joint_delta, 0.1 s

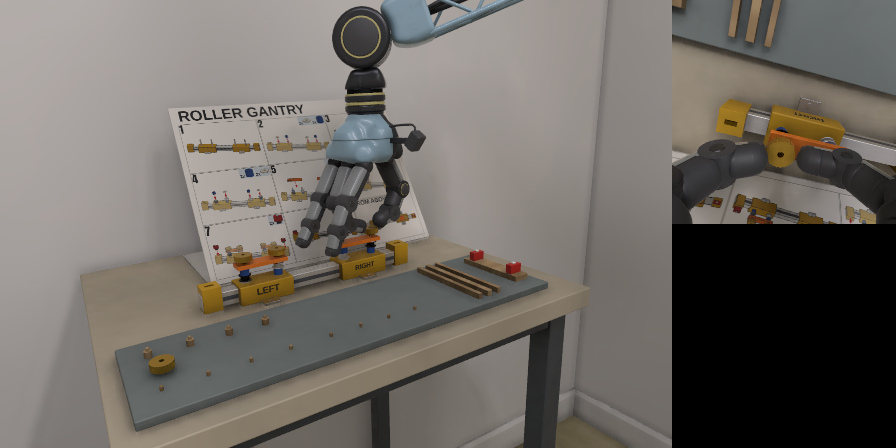R joints 70 78 67 78 -72 71 -50, 702 -471 70, 0 1 -100, 62 79 1, 21, tips 0 -25 159, 30 103 172, 0 20 160, -30 108 170. Torso joints 619. Camera 618 261 272, 18 -95 -26, -98 -17 -5

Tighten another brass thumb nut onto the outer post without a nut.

R505510515501482511295502t500499500i500506496m500501500r500504497 T501
